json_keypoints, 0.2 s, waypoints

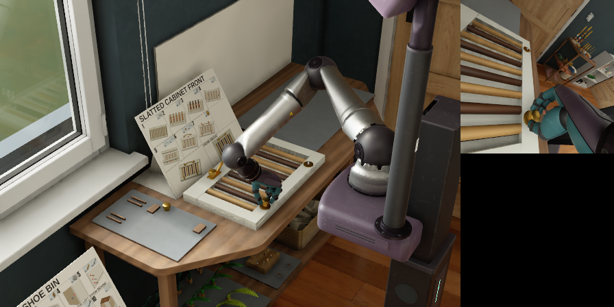R 419 -42 58, 0 0 -100, -47 -88 0, 17, tips 16 29 124, 25 61 126, 6 62 126, -10 42 56, -22 41 51. Base. Camera -481 1453 1382, 47 -69 -55, -83 -56 -1
{"arm": {"points": [419.9, -42.3, 178.0, 428.1, -26.0, 57.9, 410.6, -59.0, 58.0], "thumb": [16.3, 28.9, 124.2], "index": [24.8, 60.7, 125.7], "middle": [6.2, 62.0, 125.6], "ring": [-10.5, 41.9, 56.3], "little": [-21.9, 41.2, 51.0]}, "base": [0.0, 0.0, 0.000]}

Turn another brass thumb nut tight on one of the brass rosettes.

{"arm": {"points": [418.3, -41.9, 178.4, 423.7, -31.1, 58.4, 413.2, -51.8, 58.4], "thumb": [16.3, 32.0, 123.2], "index": [23.8, 58.7, 124.7], "middle": [6.2, 60.0, 124.6], "ring": [-10.7, 42.1, 56.1], "little": [-21.5, 41.2, 50.9]}, "base": [-0.2, 0.1, 0.000]}
